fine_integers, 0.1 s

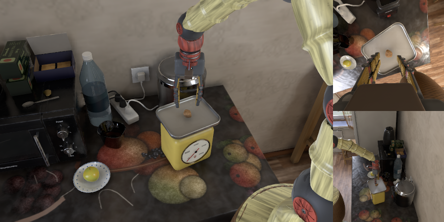R 496 -277 298, 0 1 -100, -87 -50 0, 56. Camera 125 420 976, 40 -61 -68, -84 -54 -1
49572,-27659,29818,-27191,15671,104,5551

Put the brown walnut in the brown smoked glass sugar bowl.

49550,-27668,28856,-27193,15672,100,5252
